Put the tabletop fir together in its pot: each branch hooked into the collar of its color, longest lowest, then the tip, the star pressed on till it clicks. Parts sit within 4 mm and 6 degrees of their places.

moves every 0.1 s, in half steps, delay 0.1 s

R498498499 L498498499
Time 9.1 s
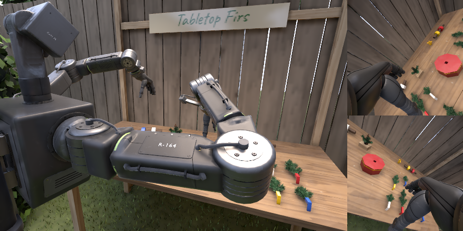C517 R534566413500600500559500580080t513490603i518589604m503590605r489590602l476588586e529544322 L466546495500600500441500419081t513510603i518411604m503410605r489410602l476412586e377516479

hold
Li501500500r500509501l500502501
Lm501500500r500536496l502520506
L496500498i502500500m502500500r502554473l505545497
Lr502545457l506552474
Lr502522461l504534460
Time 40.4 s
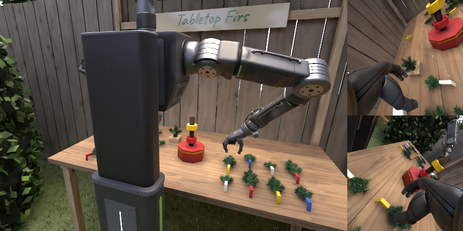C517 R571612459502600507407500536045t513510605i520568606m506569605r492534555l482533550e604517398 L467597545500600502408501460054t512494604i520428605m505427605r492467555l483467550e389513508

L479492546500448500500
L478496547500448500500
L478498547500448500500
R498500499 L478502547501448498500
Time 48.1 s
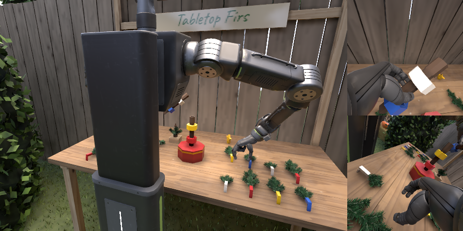C517 R583616452492598484408499540045t512510604i520568606m506568605r492534556l483533550e603519401 L505563528569567473485477404020t512479605i520446605m505446605r491464547l482465543e396529508

R510498407480504507500 L590430403483502456500t502489498m500504499r500499500e553546502
R511498405482504508500 L591440399483502456500e562560497
R509498404482504508500 L590456396483504456500e568574487
R507498408482504508500 L584474400484502459500e568582476
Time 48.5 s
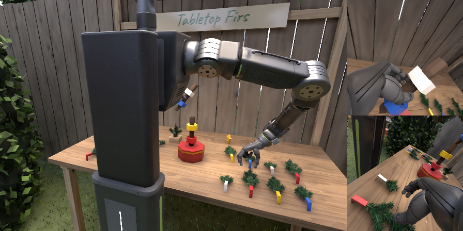C517 R585615437488596474409500542045t512510604i520568606m506568605r492534556l483533550e603516396 L520552513582548467478473406020t512478605i520446606m505446606r491464547l482465543e405537508

R507498421484504508500 L565494421488502467500
R505498435486504507500 L544506445492502477500
R502498458 L522510468495500487500
R500498478 L509506484
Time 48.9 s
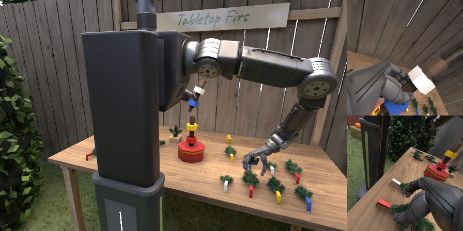C517 R586615425483593467410499544045t512510604i520568606m506568605r492534556l483533550e603514393 L531551501588531464472471408020t512478605i520446606m505446606r491464547l482465543e413547503

hold
R499500497498500499500
L499498497501500498500
hold
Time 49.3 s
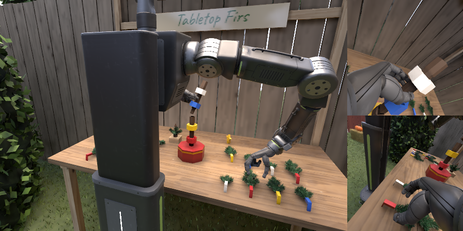C517 R586615423482592466410499544045t512510604i520568606m506568605r492534556l483533550e603514393 L531551500588529464472471408020t512478605i520446606m505446606r491464547l482465543e413548503

hold
R496498498 L496498498
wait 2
Lt503490497m500506498
L494498500
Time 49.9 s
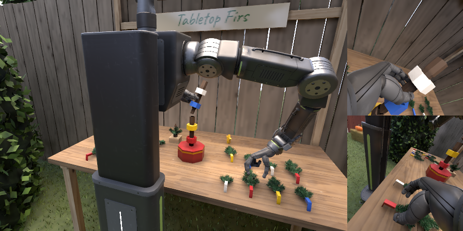C517 R586615423483592465410500544045t512510604i520568606m506568605r492534556l483533550e603514392 L531551499589529464472471408020t512478605i520446606m505446606r491464547l482465543e413549502

hold
hold
hold
hold
